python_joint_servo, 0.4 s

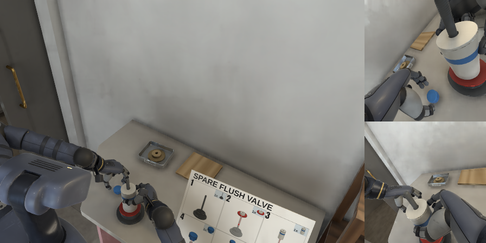R joints 28 23 -44 127 -139 60 -108, 414 84 114, -20 83 -53, 97 24 0, 32, tips 19 14 124, 15 79 126, 6 45 63, -10 43 56, -22 41 51. L joints 103 66 -117 130 54 -49 55, 457 201 54, 0 0 -100, -91 41 0, 46, tips 15 -17 124, 23 -77 125, 6 -78 125, -10 -40 66, -22 -39 60. Torso joints 667. Base. Camera -128 -455 1078, 67 41 -63, 55 -84 4
right.servo_j([0.486, 0.402, -0.763, 2.214, -2.418, 1.039, -1.886])
right.gripper.move(0.032)
right.move_thumb(0.019, 0.014, 0.124)
right.move_index(0.015, 0.079, 0.126)
right.move_middle(0.006, 0.045, 0.063)
right.move_ring(-0.010, 0.043, 0.056)
right.move_little(-0.022, 0.041, 0.051)
left.servo_j([1.792, 1.146, -2.040, 2.273, 0.937, -0.857, 0.953])
left.gripper.move(0.046)
left.move_thumb(0.015, -0.017, 0.124)
left.move_index(0.023, -0.077, 0.125)
left.move_middle(0.006, -0.078, 0.125)
left.move_ring(-0.010, -0.040, 0.066)
left.move_little(-0.022, -0.039, 0.060)
torso.move(0.667)
base.move(0.000, 0.000, 0.000)

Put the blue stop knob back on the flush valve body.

right.servo_j([0.485, 0.402, -0.763, 2.213, -2.417, 1.038, -1.887])
right.gripper.move(0.017)
right.move_thumb(0.019, 0.033, 0.121)
right.move_index(0.017, 0.059, 0.122)
right.move_little(-0.021, 0.041, 0.051)
left.servo_j([1.735, 1.126, -2.079, 2.252, 0.828, -0.813, 1.014])
left.gripper.move(0.025)
left.move_thumb(0.015, -0.028, 0.124)
left.move_index(0.023, -0.066, 0.125)
left.move_middle(0.006, -0.066, 0.125)
left.move_little(-0.021, -0.039, 0.059)
